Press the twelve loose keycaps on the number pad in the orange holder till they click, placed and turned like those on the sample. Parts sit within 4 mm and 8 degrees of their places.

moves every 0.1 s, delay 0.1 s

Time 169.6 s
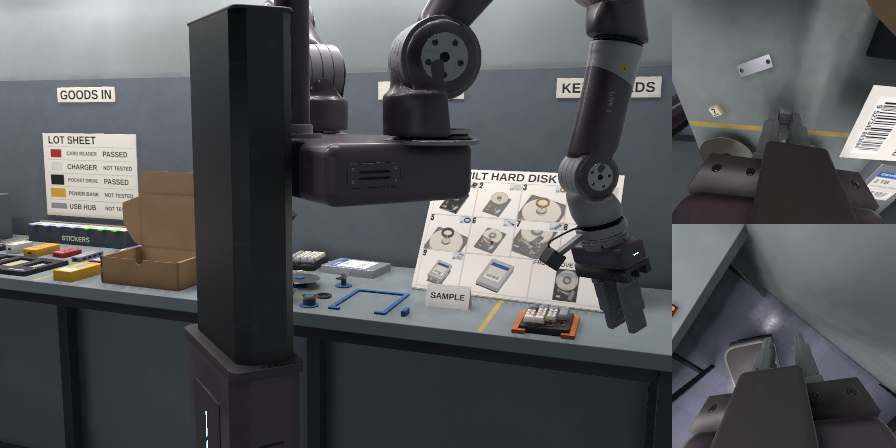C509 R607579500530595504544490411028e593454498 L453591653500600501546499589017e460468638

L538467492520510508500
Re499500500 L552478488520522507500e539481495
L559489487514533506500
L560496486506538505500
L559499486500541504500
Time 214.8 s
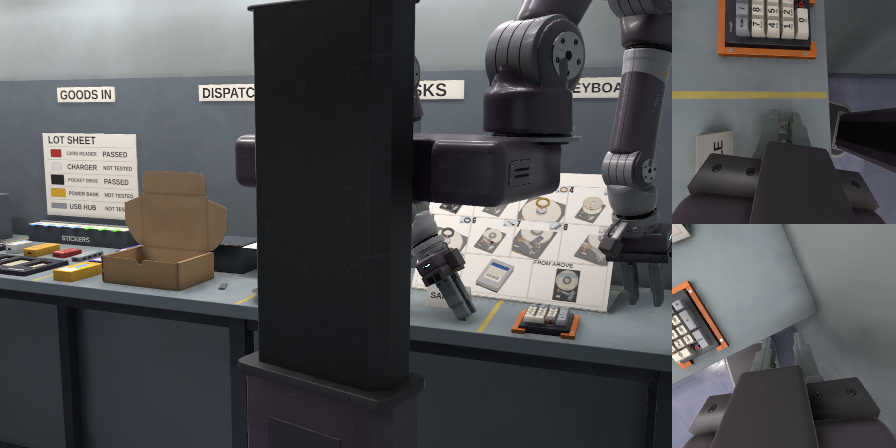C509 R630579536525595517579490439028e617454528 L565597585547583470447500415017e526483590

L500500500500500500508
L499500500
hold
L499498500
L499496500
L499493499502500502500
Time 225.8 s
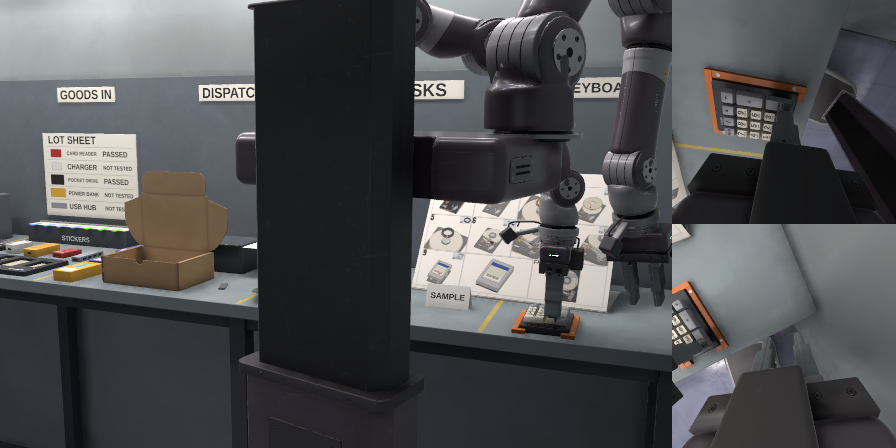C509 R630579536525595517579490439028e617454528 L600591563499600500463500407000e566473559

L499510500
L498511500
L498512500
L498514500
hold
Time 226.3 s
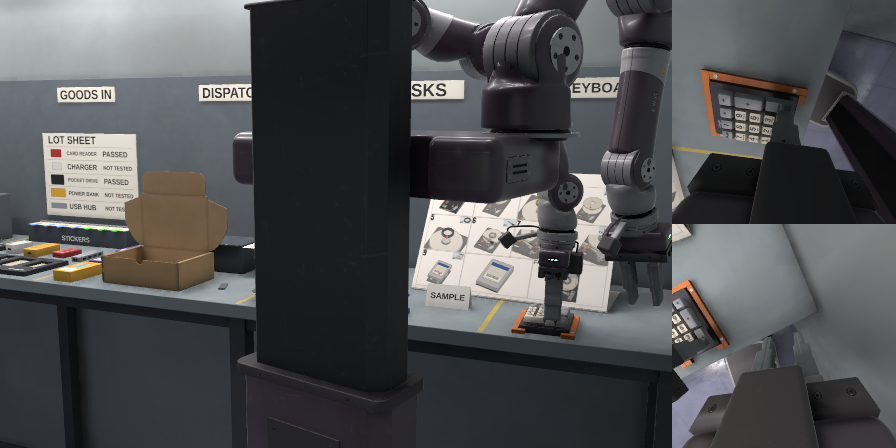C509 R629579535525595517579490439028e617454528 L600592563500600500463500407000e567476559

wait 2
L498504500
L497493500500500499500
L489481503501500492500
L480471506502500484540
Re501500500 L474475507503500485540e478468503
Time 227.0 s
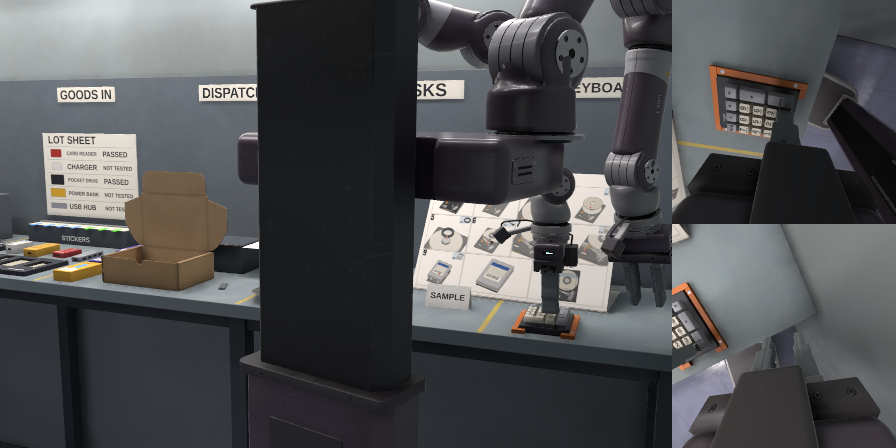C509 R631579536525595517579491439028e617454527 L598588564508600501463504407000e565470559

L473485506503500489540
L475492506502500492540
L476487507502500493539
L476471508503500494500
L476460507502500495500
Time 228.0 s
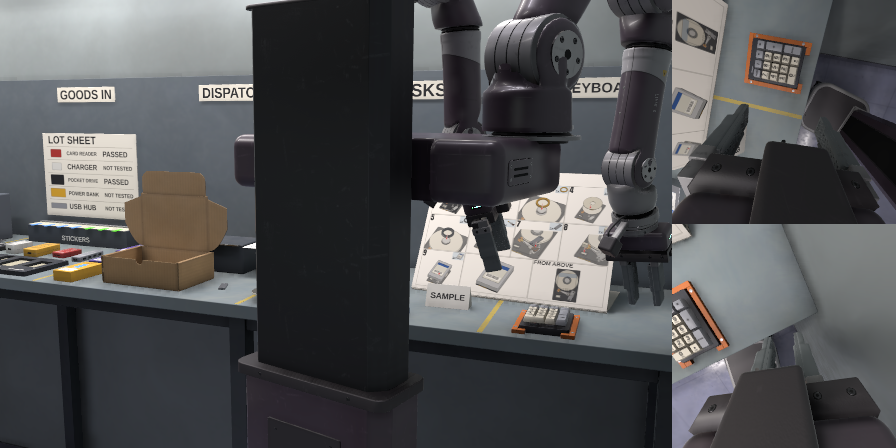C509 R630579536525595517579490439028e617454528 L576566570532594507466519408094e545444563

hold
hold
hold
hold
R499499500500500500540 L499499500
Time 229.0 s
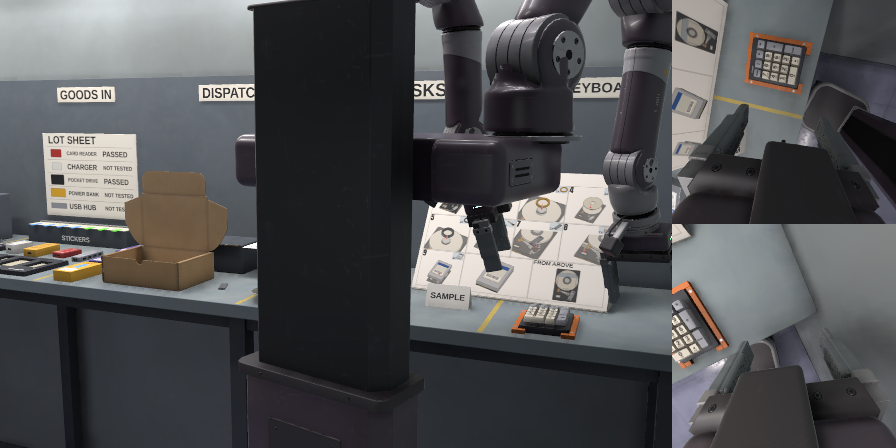C509 R630579536525595517579490439093e617454527 L577566570532595507466519408094e545444563

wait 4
R498499500
R497499500
hold
hold
hold
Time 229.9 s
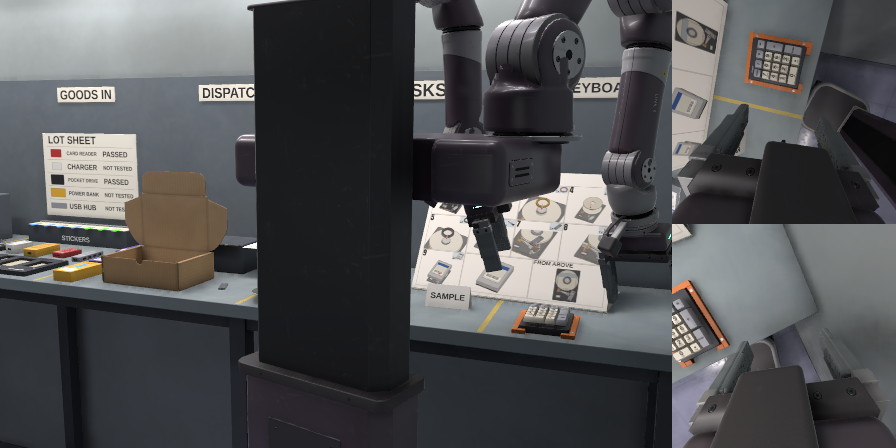C509 R629579536525595517579490439093e617454528 L577566570532595507466519408094e545444563

hold
hold
hold
hold
hold
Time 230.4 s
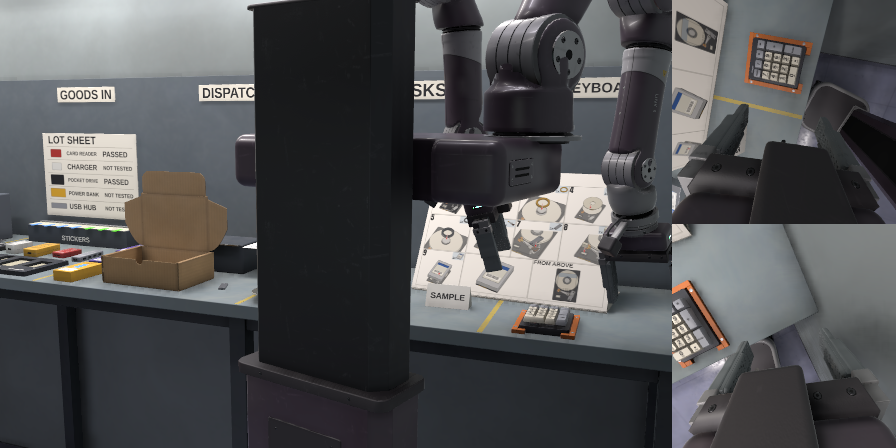C509 R629579536525595517579490439093e617454528 L577566570532595507466519408094e545444563

hold
hold
hold
hold
hold
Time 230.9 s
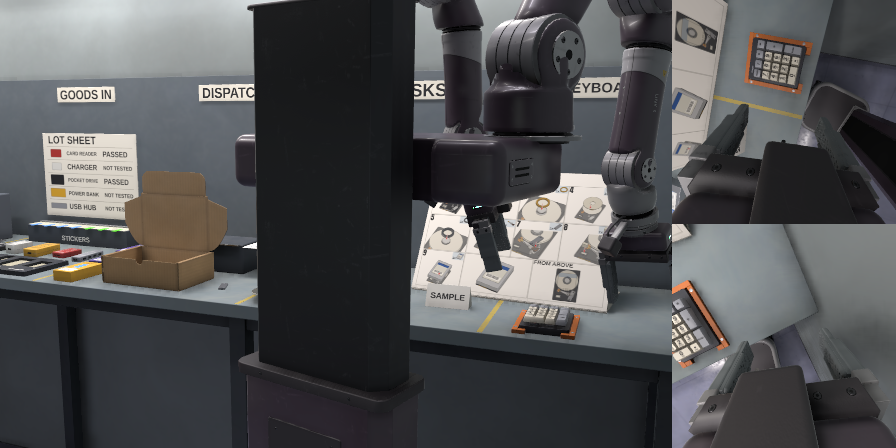C509 R629579536525595517579490439093e617454528 L577566570532595507466519408094e545444563

done
